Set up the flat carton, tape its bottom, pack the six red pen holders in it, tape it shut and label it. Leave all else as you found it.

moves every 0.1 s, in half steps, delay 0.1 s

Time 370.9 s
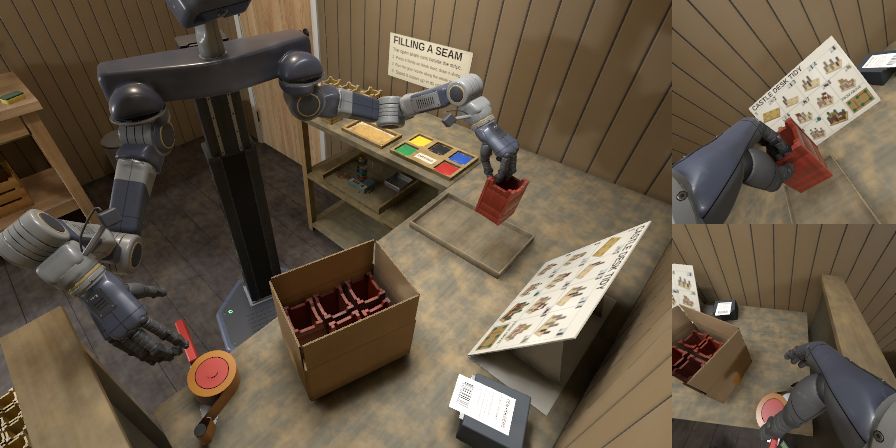C543 R421641346537586536550514415096t515488623i521606624m504607625r487607622l471605602e371652398 L594646445511599487438516577003t515463624i523446626m506446625r490457556l478458551e542640531

L404466440500506500500e516484467
L404466440500506500500e517482461
L404468440500506500500e518474453
L405468437500506500500e519470447
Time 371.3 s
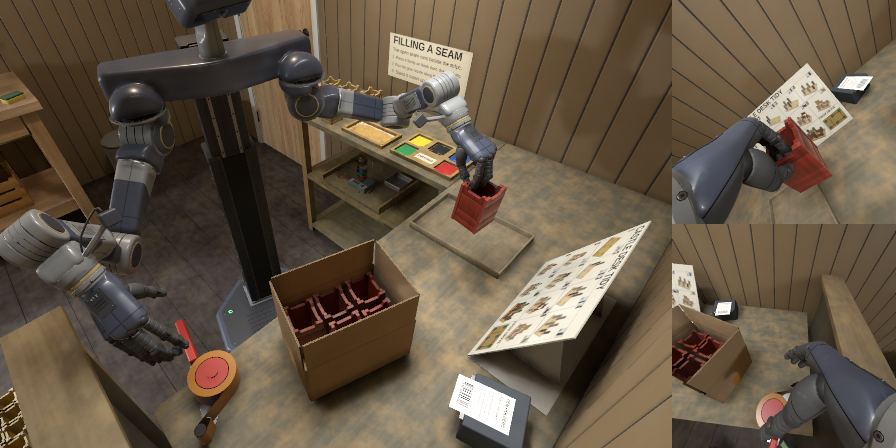C543 R421641346537586536550514415096t515488623i521606624m504607625r487607622l471605602e371651398 L573639432510599487442517579003t515463624i523446626m506446625r490457556l478458551e545635523

L406466439500506500500e519468436
L404466440498506501500e515466431
L404468440498508501500e511462429
L404470440500508500500e507460422
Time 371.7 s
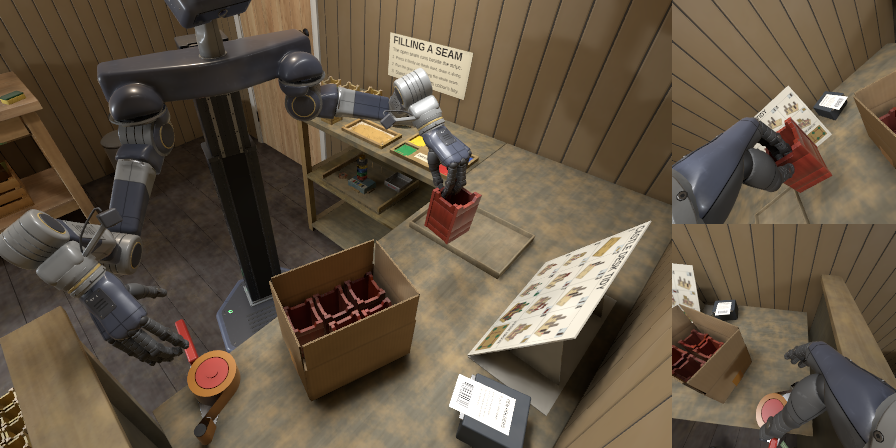C543 R421641346537586536550514415096t515488623i521606624m504607625r487607622l471605602e371652398 L553632417509599486445517582003t515463624i523446626m506446625r490457556l478458551e549628509

L404474440500506500500e500462417
L403478438500506500500e492466408
L403486438500506500500e486470410
L403492438498506501500e478472413
